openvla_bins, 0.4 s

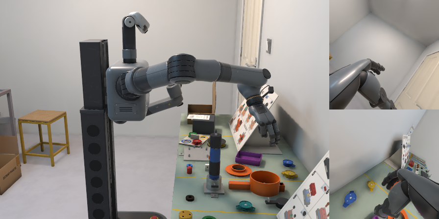R 406 109 1263, 21 92 32, 14 30 -94, 56, tips 16 10 124, 27 83 124, 6 83 125, -13 40 67. L 131 -217 1997, 74 -21 64, 64 49 -59, 96, tips 17 13 122, 29 -106 123, 6 -107 125, -18 -107 121. Base. Camera 582, 0 -96 -27

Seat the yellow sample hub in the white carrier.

166 174 92 118 125 166 149 128 128 128 128 128 128 128 128 128 128 128 128 128 128 128 128 128 128 255 128 128 128 128 128 128 128 128 128 128 128 128 128 128 128
